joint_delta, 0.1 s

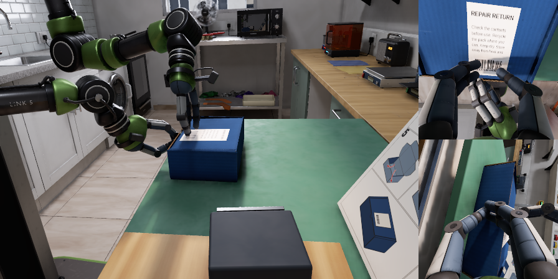R joints -43 -9 95 0 -60 0, 441 118 47, 67 62 -41, 30 28 91, 0, tips 0 -6 144, 12 2 146, -12 2 146. L joints -7 3 102 39 -92 104, 493 99 97, 7 0 -100, 4 -100 0, 28, tips 0 23 146, 12 -21 147, -12 -23 148. Torso joints 698. Base. Camera 700 -577 351, -21 90 -38, 98 21 -5

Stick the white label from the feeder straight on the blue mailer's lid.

R500500499500501500500t500501500i500499500m500499500 L507540456503500493481t500492499i500509499m500510499 B500500500
